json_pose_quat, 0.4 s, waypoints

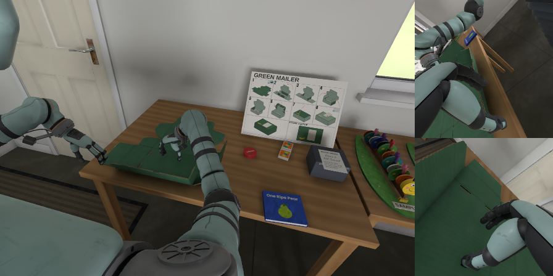R 589 10 805, 0 0 -100, 19 98 0, 58, tips 13 4 105, 18 75 106, 3 75 105. L 430 217 862, 1 -10 -99, -12 99 -11, 58, tips 13 -4 104, 17 -75 105, 4 -75 105. Base. Camera 42 -263 1323, 79 19 -58, 26 -97 3
{"right": {"position": [0.589, 0.010, 0.805], "rotation": [0.001, -0.096, -0.995, -0.002], "gripper": 0.058, "thumb": [0.013, 0.004, 0.105], "index": [0.018, 0.075, 0.106], "middle": [0.003, 0.075, 0.105]}, "left": {"position": [0.430, 0.217, 0.862], "rotation": [0.002, -0.058, 0.997, -0.053], "gripper": 0.058, "thumb": [0.013, -0.004, 0.104], "index": [0.017, -0.075, 0.105], "middle": [0.004, -0.075, 0.105]}, "base": [0.000, 0.000, 0.000]}

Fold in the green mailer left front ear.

{"right": {"position": [0.588, 0.008, 0.805], "rotation": [0.001, -0.096, -0.995, -0.001], "middle": [0.003, 0.074, 0.106]}, "left": {"position": [0.430, 0.217, 0.861], "thumb": [0.013, -0.003, 0.104], "index": [0.018, -0.076, 0.105], "middle": [0.004, -0.076, 0.105]}}
